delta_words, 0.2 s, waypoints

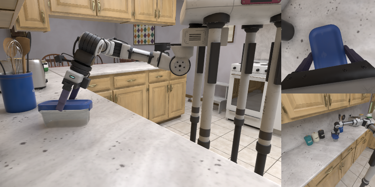R -263 192 603, -43 90 -11, -5 9 99, 97. Camera 266, 0 25 97, 100 1 0

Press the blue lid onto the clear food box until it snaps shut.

R right 1 down 1 near 5 close 7
